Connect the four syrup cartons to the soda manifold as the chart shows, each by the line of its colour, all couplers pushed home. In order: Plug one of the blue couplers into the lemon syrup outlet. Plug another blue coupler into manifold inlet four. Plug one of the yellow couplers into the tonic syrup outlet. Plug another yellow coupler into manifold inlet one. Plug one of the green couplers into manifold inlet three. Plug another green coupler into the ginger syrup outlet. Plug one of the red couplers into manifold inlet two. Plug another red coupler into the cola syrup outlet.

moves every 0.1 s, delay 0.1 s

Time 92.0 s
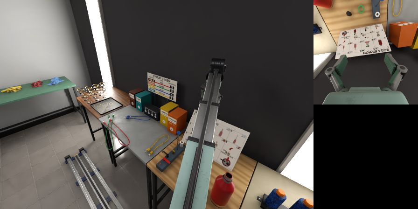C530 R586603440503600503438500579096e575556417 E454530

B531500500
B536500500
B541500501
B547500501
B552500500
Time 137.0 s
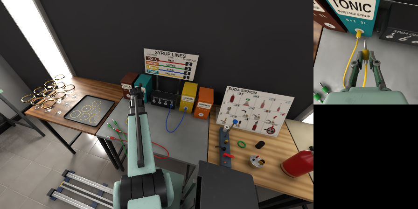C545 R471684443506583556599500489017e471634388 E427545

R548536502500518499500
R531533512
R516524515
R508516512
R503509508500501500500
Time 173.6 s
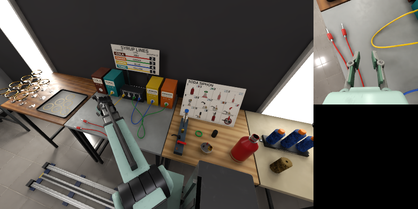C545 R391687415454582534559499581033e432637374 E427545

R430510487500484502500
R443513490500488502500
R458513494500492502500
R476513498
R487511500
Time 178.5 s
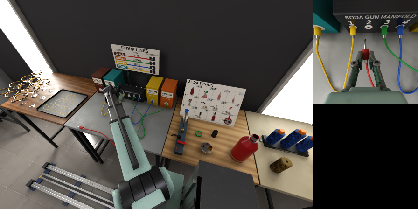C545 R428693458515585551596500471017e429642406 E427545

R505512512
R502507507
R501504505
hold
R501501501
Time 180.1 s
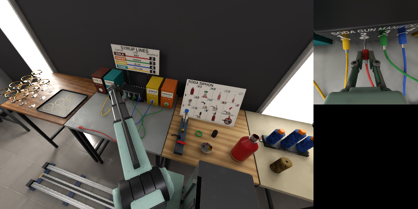C545 R432699467518586547593500464017e431646417 E427545

R502500507
R503500509
R504501509
R503501507
R503501507
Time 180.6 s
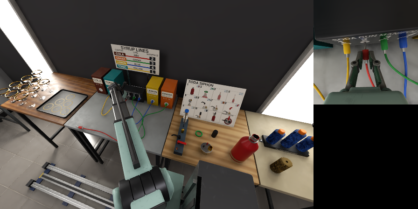C545 R433699470518586547593500464017e431646420 E427545

R504501509
R504501510
R505501512
R505501513
R505501513
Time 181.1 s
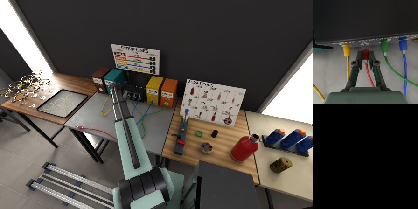C545 R433698472518587546593500464017e432646422 E427545

R505501514
R505502516
R505502517
R506502517
R505501515
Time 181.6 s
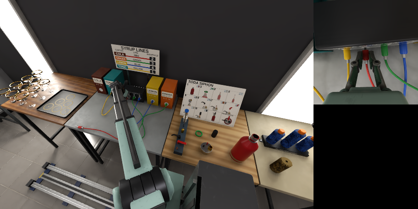C545 R434698474518587546593499464017e433646425 E427545

R505501514
R504501512
hold
hold
R502501505501501500500
R500501500500500500513
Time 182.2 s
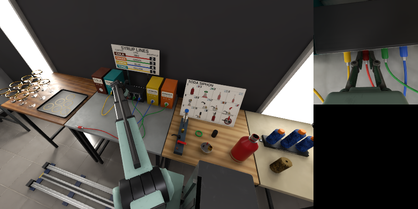C545 R435698476518587545593500464017e433646427 E427545

R500500499
hold
hold
R499501500
hold
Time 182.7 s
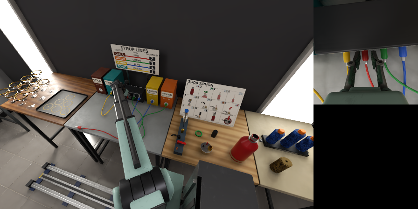C545 R434698475518587545593500464030e433645426 E427545

hold
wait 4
R499500500
hold
hold
hold
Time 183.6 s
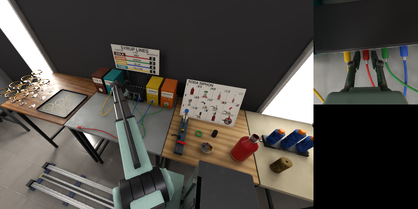C545 R434699475518587545593500464030e433646426 E427545

R498490496
R496480490
R488469480500497500500
R480465471500493500500
R468469460501485500500
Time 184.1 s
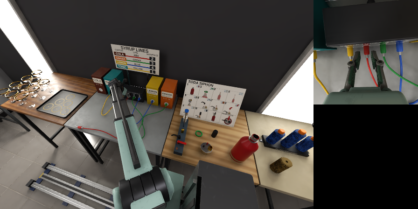C545 R432692471517587546594500466030e432641423 E427545

R459478452501477500500
R451488447502469500500
R447495446502464500500
R446500445502460500500
R445502444502458501500
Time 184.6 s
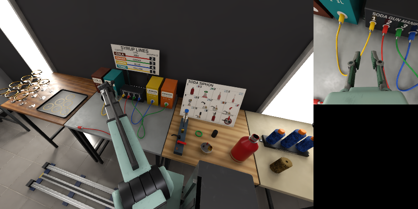C545 R413684450498586550600500504030e426633402 E427545

R445503444502456501500
R445503444502455502503
R445503444502455502500
R445503444502456502500
R445504444501457502500
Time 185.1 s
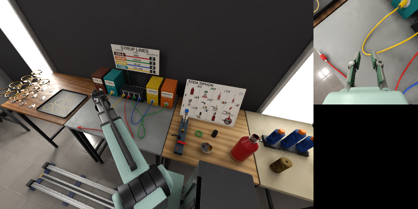C545 R390685426467585542578499563033e422635383 E427545

R445505444501459503500
R445507446500462503500
R447510449500467503500
R456514460500475502500
R467517472500483501500
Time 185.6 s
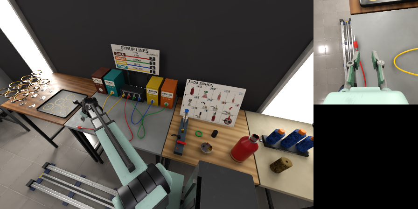C545 R367688403447583519533500594033e414638374 E427545

R479516486
R488513494
R494509499
R497506500
hold
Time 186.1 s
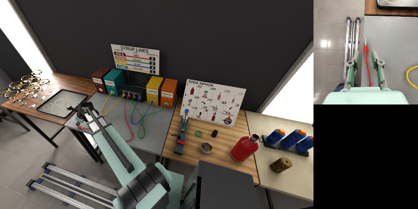C545 R359694398445582513522500597033e407643372 E427545

hold
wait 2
R495514501499499500500
R491527502499498500500
R488535503
R488533503
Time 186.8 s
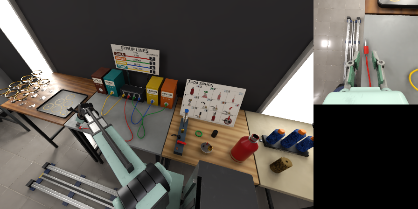C545 R358698398445583512522500598033e405647373 E427545

R491525502
R494517502
R497509501
hold
hold
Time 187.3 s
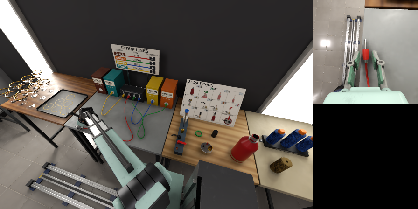C545 R354708399445583511521501598033e402656375 E427545

R500500500500500500467
hold
hold
hold
hold
hold
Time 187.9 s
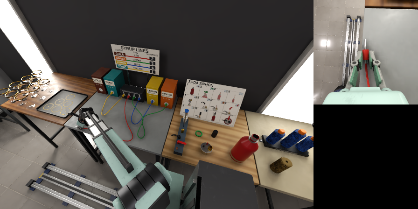C545 R354708399445582511521501598017e402656375 E427545

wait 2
R502490502
R505479506
R507466512500504500500
R509459519500509500500
R508453531500518500500
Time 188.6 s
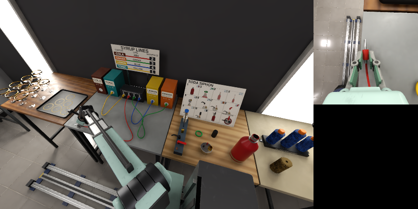C545 R355703401445583512522501598016e403651376 E427545

R506451542500526500500
R503454554500534499500
R501460562500539499500
R499469567501543499500
R498478570501544500500
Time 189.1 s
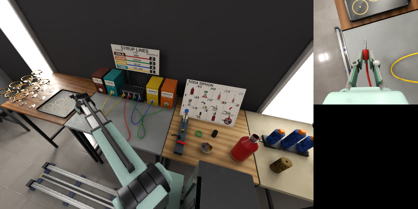C545 R358683419454583531556501583017e400634383 E427545

R497488571501545500500
R497497571500545500500
R498508571500545499500
R498517570500544499500
R499526569500543499500
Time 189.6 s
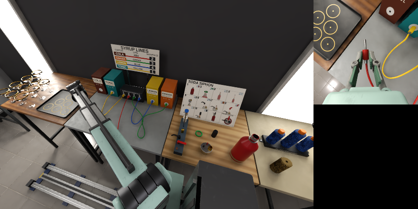C545 R357678449482584552595501532017e383630400 E427545

R500531567500540499500
R502533561500534500500
R504532553500527500500
R506529541500517500500
R506524531
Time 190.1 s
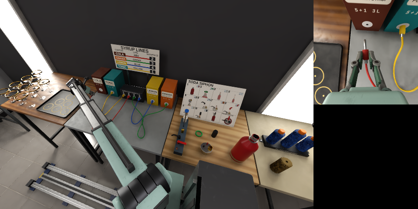C545 R357690476512584553597500477017e366641426 E427545

R504517520
R503512512
R502507507
R501504504
R501502503
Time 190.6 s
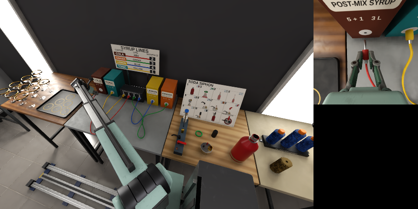C545 R359698485516584552596500470017e365647436 E427545

hold
hold
hold
hold
R501500502500501500500
R502500504
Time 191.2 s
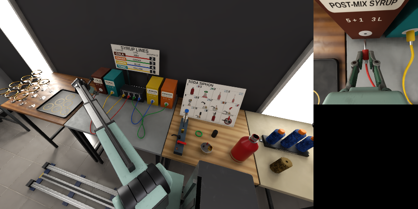C545 R359698486516584552596500470017e365648437 E427545

R502499506
R502499507500501500500
R502499507
R503500507499501500500
R503500507
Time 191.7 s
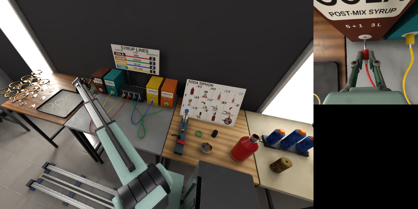C545 R360698489517584552595500469017e366648439 E427545

R502500507
R502500507
R502500507
R502500507
R502500507
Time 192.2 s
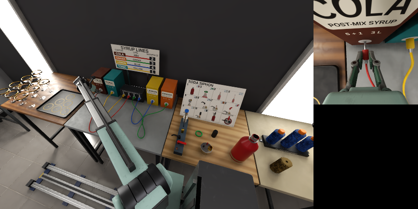C545 R361698492517584551595500469017e366647442 E427545

R502500507
R502500508
R503501509501500500500
R503501510
R503501509
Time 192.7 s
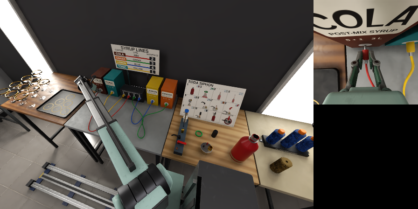C545 R362698494517584551595500469017e367647445 E427545

R503501510
R503501511
R504501513
R504501514
R504501513
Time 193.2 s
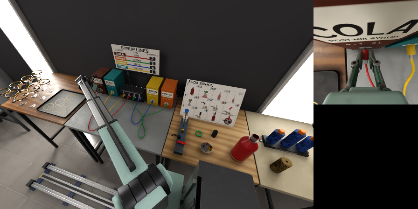C545 R363698496517584551595500468016e367647447 E427545

R504501512
R504501512
R504501514
R504501515
hold
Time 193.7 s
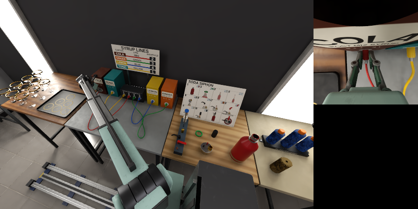C545 R363698498517585550595500469017e368647450 E427545

hold
R501500506502500500500
R499500500501500500513
R499500499
R500500499
hold
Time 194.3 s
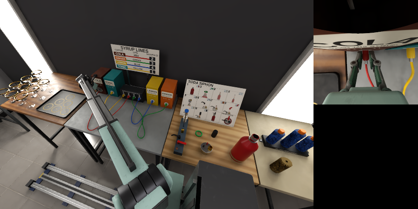C545 R363698497516585549595500469026e368647449 E427545

R499500499500500500500
hold
hold
hold
hold
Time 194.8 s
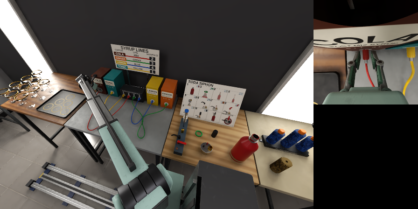C545 R363698497516585550595500469030e368647448 E427545

R499492496
R497481492
R495464486
R494450482500500500540
R494440479500500500540
R494436479500500500540
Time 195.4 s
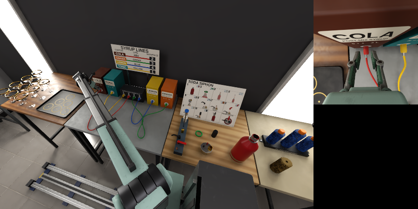C545 R362688493516585550595500469030e367638445 E427545

R495440482500500500540
R495448485500500499537
R497462490
R498473493
R499486497
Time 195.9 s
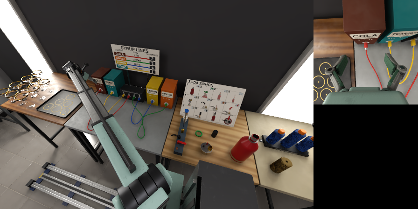C545 R359664486517585550595500469096e365617438 E427545

hold
hold
hold
hold
hold
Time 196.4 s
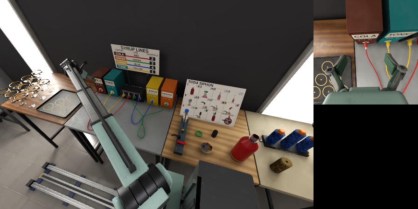C545 R359661485517585550595499469096e365613437 E427545

hold
hold
hold
hold
hold
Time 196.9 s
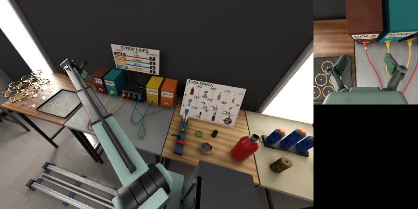C545 R359661485517585550595499469096e365614437 E427545

done
